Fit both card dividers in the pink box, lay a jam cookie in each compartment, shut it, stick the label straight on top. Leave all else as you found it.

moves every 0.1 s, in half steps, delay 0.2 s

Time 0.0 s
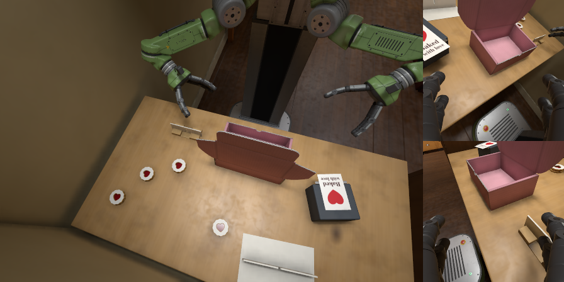C564 R479667370566551445434505425126t518426647i518574647m482574647r482426647e508611424 L597648340425560472446470579126t518574647i518426647m482426647r482574647e585611407

hold
R500494500 L500494500
R500480500e500482500 L500480500e500482500
R501468502e500468500 L501468502e500468500
R501464502e500462500 L503464501e500462500
R503474501e500472500 L503474501e500472500
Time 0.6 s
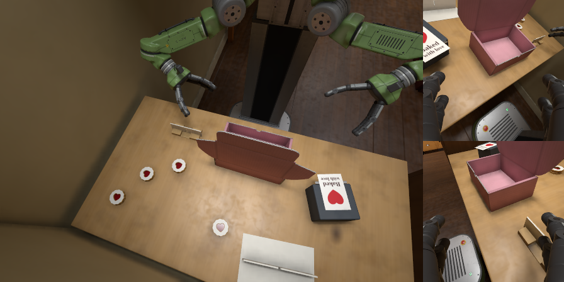C564 R479663370566551445434505425126t518426647i518574647m482574647r482426647e508607424 L597644340425560472446470579126t518574647i518426647m482426647r482574647e585608407

hold
L500498500
hold
hold
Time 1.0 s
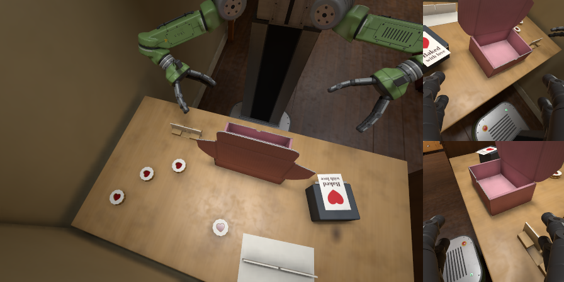C564 R479660370566551445434505425126t518426647i518574647m482574647r482426647e508604424 L597641340425560472446470579126t518574647i518426647m482426647r482574647e585605407

hold
R490500484t500504500i500496500m500496500r500504500
R477500463t500510500i500490500m500490500r500510500
R460500439t500512500i500489500m500489500r500512500
R451500424t500510500i500489500m500489500r500511500
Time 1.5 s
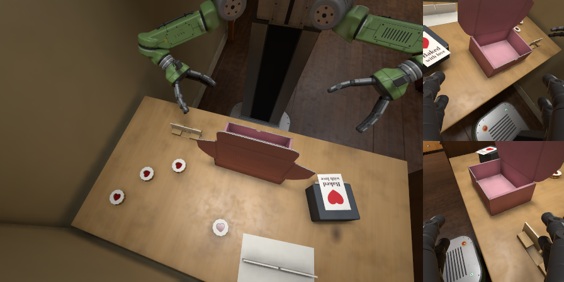C564 R478660368566551445434505425126t518428647i518571647m482571647r482429647e505605423 L597641340425560472446470579126t518574647i518426647m482426647r482574647e585605407

R443500414t500507500i500489500m500489500r500511500
R443500412t500506500i500489500m500489500r500511500
R445500413t500505500i500489500m500489500r500511500
R449500418t500506500i500489500m500489500r500511500
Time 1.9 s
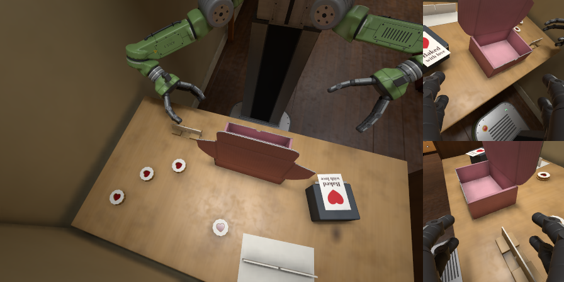C564 R468660352567551445434506425100t518441647i518557647m482557647r482443647e491607416 L597641340425560472446470579126t518574647i518426647m482426647r482574647e585605407

R459498436t500507500i500489500m500489500r500511500
R473498456t500508500i500489500m500489500r500511500
R487498479t500508500i500496500m500496500r500504500
Rt500509500i500495500m500495500r500504500
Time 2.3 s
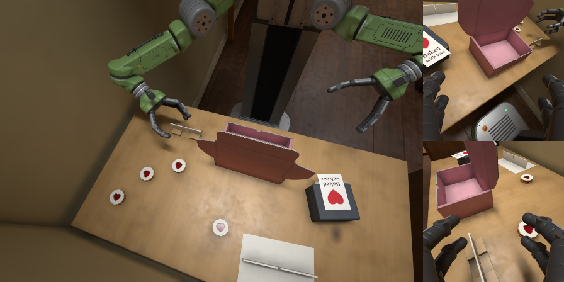C564 R458660337567551445434506425080t518449647i518544647m482544647r482456647e480607408 L597641340425560472446470579126t518574647i518426647m482426647r482574647e585605407

Rt500509500
Rt500501500i500493499m500493499r500507499
Rt500513498i500476495m500476495r500524495
Rt500502499i500497499m500497499r500503499
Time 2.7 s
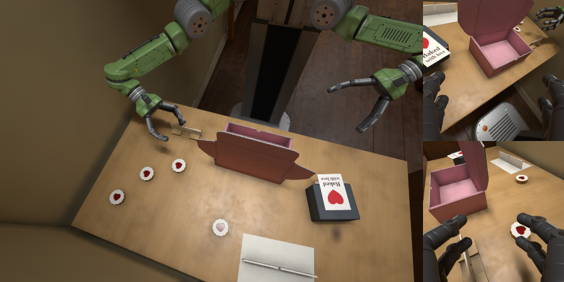C564 R457660336566551445434505425063t518459647i518539647m482539647r482461647e479607408 L597641340425560472446470579126t518574647i518426647m482426647r482574647e585605407

Rt500502500i500505501m500505501r500495501
Ri500513502m500513502r500487502
hold
R503498503
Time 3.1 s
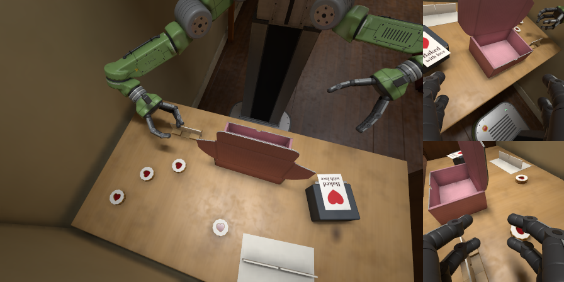C564 R457660335566551445434505425054t518463646i518533646m482533646r482467646e480607408 L597641340425560472446470579126t518574647i518426647m482426647r482574647e585605407

hold
hold
B503501500
B511503500
